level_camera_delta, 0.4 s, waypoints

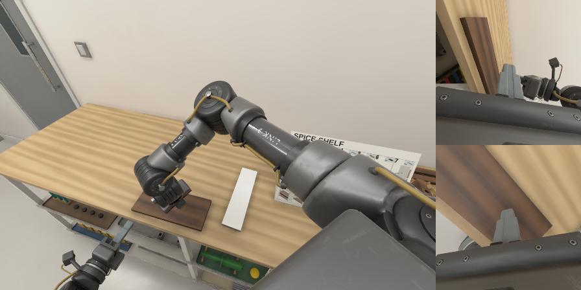R -150 626 382, -4 91 41, 72 -26 64, 0. L -288 587 265, 26 16 95, 38 -92 5, 0. Base. Head -31 42. Camera 698, 0 67 74, 100 0 0

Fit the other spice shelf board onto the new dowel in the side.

R536497491500437473501 L452483497474498439500 B500500500 E500500
